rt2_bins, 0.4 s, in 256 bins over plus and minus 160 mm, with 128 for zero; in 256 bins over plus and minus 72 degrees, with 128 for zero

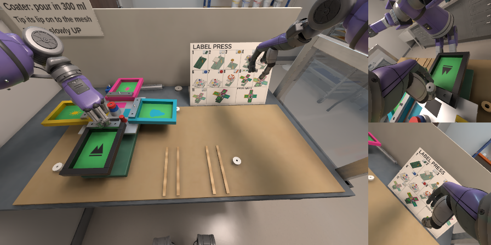R 618 -304 229, 0 0 -100, 97 25 0, 39, tips 15 20 124, 24 73 125, 6 74 125, -10 40 66. L 461 266 154, 1 -1 -100, 65 76 0, 22, tips 15 -30 124, 24 -66 125, 6 -67 125, -10 -44 56. Base. Head -3 50. Camera 177 -3 464, 65 -3 -76, -4 -100 0

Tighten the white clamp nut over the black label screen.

0 128 128 128 128 128 128 150 128 128 128 128 128 128 128 128 128 128 128 128 128 127 128 128 128 44 237 128 128 128 128 128 128 128 128 128 128 128 128 128 128 128 128 128
